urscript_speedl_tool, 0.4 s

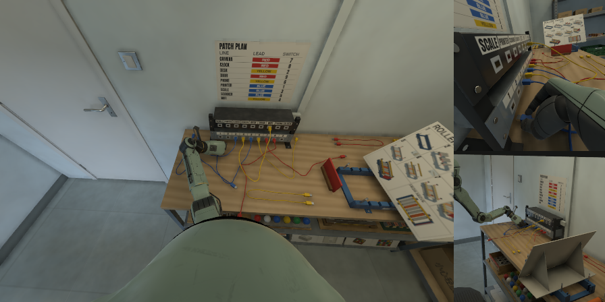R -37 747 657, 14 72 68, 98 0 -21, 0, tips 20 42 148, 21 70 150, 8 52 80, -14 49 71. Base. Head 2 51. Camera 768, 0 78 63, 100 0 0

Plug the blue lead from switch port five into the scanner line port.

speedl(in_tool([-0.024, 0.008, -0.069, 0.00, 0.00, 0.00]), a=5)
rq_move(255)
set_thumb([-0.004, -0.041, 0.021])
set_index([-0.010, 0.040, 0.022])
set_middle([0.000, 0.002, -0.007])
set_ring([0.000, 0.003, -0.008])
set_base([0.000, 0.000, 0.000])
set_head([0.00, 0.00])
